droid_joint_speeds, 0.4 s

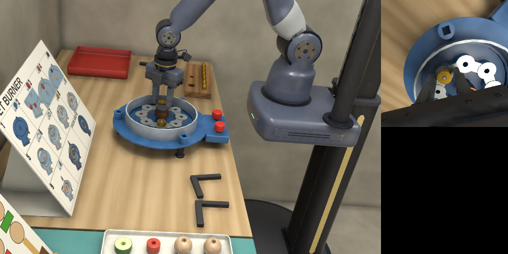R joints -4 42 101 0 37 127, 457 30 86, 0 0 -100, -84 54 0, 37. Torso joints 550. Base. Camera 486 1201 701, -9 -86 -51, -99 4 11

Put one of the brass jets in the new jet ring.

[0.06, -0.16, 0.00, 0.00, 0.16, -0.13, 0.70, 0.000, 0.000, 0.000, 0.000]
